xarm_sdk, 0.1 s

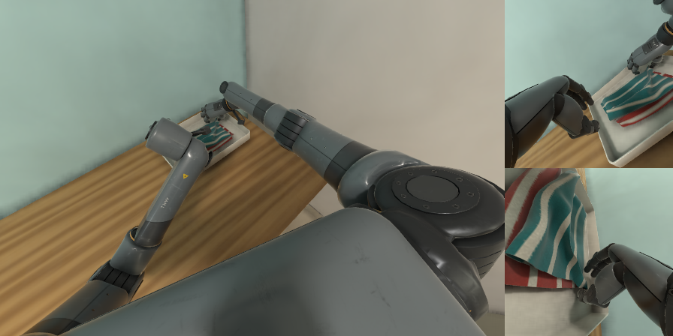R 786 -92 829, 52 7 -85, 14 98 17, 37, tips 17 20 123, 26 73 125, 6 73 125, -15 73 121. L 552 72 975, 23 7 -97, -94 -25 -24, 32, tips 17 -23 123, 26 -71 125, 6 -71 124, -15 -71 121. Base. Head -22 58. Camera 114 -26 1407, 49 -20 -85, -38 -93 0
right.set_servo_cartesian([785.6, -91.6, 828.9, 168.8, 29.8, 166.0])
right.set_gripper_position(324)
right.move_thumb(17.1, 20.1, 123.2)
right.move_index(25.9, 73.0, 124.6)
right.move_middle(5.6, 73.4, 124.7)
right.move_ring(-14.9, 73.0, 120.7)
left.set_servo_cartesian([552.1, 72.3, 975.2, -166.0, 0.3, -74.8])
left.set_gripper_position(285)
left.move_thumb(17.2, -22.6, 123.3)
left.move_index(25.7, -71.2, 124.5)
left.move_middle(5.6, -71.3, 124.4)
left.move_ring(-14.8, -71.2, 120.7)
base.move(0.0, 0.0, 0.0)
head.move(-22.1, 58.0)

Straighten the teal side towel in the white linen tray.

right.set_servo_cartesian([784.9, -92.6, 831.3, 168.8, 29.8, 166.0])
right.set_gripper_position(323)
right.move_thumb(17.0, 20.2, 123.2)
right.move_index(26.0, 72.8, 124.5)
right.move_ring(-15.4, 73.0, 120.7)
left.set_servo_cartesian([552.1, 72.3, 975.3, -166.0, 0.3, -74.8])
left.set_gripper_position(284)
left.move_thumb(17.0, -22.2, 123.4)
left.move_index(25.4, -71.0, 124.5)
left.move_middle(5.6, -71.1, 124.3)
left.move_ring(-14.9, -71.2, 120.6)
head.move(-22.0, 57.9)
